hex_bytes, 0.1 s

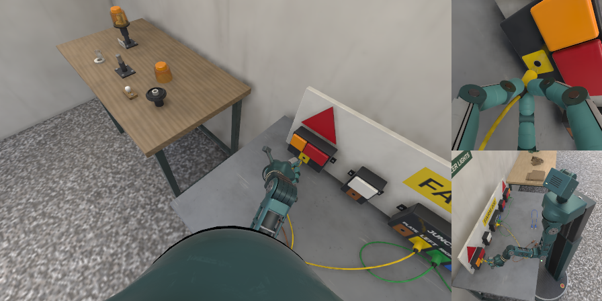R 251 636 388, 68 46 56, 73 -46 -50, 7, tips 0 -13 152, 8 5 152, -11 6 153. Base. Camera 700, 0 81 58, 100 0 0

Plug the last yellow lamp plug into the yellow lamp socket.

807802810800800800FFF8008008008008008007FE7F4801800800800
